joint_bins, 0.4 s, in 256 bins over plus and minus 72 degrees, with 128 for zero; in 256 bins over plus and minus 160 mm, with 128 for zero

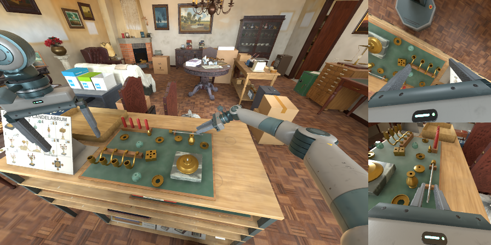R joints 76 29 -88 61 135 -55 104, 765 -64 911, 5 81 -59, 100 -7 0, 30. L joints 119 72 -90 125 -66 107 -93, 419 386 1149, 0 0 -100, -50 87 0, 128. Torso joints 703. Base. Camera 143 5 1443, 80 3 -60, 4 -100 0

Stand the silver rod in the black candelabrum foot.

128 128 128 128 128 128 129 59 128 128 128 128 128 128 128 255 128 128 128 128
